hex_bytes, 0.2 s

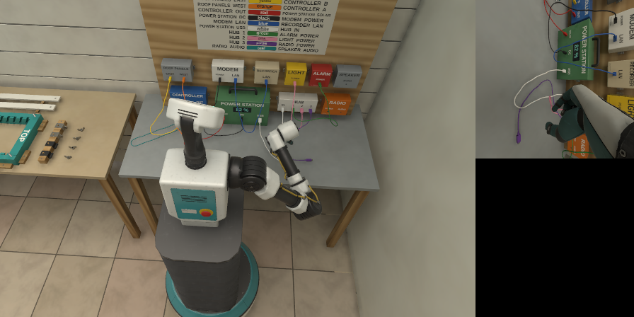R 256 1180 998, 53 83 18, -59 21 78, 13, tips 15 27 124, 15 67 125, 6 44 74, -10 40 66, -21 39 60. Base. Camera 2168, 1 80 60, 100 -1 0

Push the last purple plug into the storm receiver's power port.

8058047F78057FA7FEDE38008008008008008008008008008008008008008008007FF804800
